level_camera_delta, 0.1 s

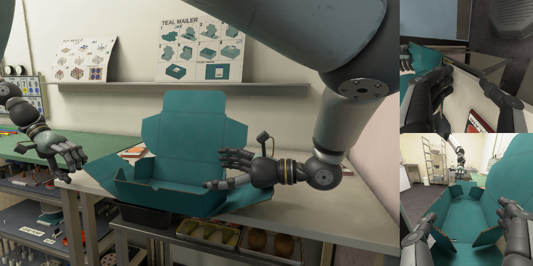R 46 218 559, -93 12 36, 34 -16 93, 116, tips 0 -68 145, 23 67 147, 0 66 147, -23 70 146. L -382 264 661, 67 71 -24, -67 71 23, 49, tips 0 34 145, 23 -33 147, 0 -33 147, -23 -33 147. Base. Camera 315, 0 21 98, 100 0 0

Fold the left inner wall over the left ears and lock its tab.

R500504499500500500500t500501500i500499500m500500500r500496501 L501509500500500500501t500500500i500499500m500499500r500499500 B500500500
